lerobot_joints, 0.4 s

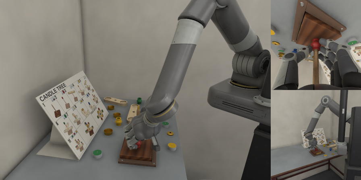R joints -73 45 8 110 -73 58 45, 304 434 73, 54 -21 -81, 40 92 2, 23, tips 0 -23 176, 30 19 177, 0 23 179, -30 19 177. Torso joints 784. Base. Camera -168 933 544, 66 -66 -34, -70 -71 3
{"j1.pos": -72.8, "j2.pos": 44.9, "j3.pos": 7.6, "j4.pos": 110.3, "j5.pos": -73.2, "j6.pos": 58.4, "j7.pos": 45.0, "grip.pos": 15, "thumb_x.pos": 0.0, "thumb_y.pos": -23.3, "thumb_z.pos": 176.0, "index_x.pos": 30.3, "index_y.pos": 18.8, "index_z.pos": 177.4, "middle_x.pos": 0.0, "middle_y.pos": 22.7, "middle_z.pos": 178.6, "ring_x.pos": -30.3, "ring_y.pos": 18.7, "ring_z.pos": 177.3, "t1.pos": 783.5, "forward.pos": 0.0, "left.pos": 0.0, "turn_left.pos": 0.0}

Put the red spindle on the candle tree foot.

{"j1.pos": -72.6, "j2.pos": 44.6, "j3.pos": 7.7, "j4.pos": 110.6, "j5.pos": -73.2, "j6.pos": 57.8, "j7.pos": 45.0, "grip.pos": 15, "thumb_x.pos": 0.0, "thumb_y.pos": -24.0, "thumb_z.pos": 176.0, "index_x.pos": 30.3, "index_y.pos": 19.0, "index_z.pos": 177.3, "middle_x.pos": 0.0, "middle_y.pos": 24.0, "middle_z.pos": 178.6, "ring_x.pos": -30.3, "ring_y.pos": 19.0, "ring_z.pos": 177.3, "t1.pos": 783.4, "forward.pos": 0.3, "left.pos": 0.0, "turn_left.pos": 0.0}
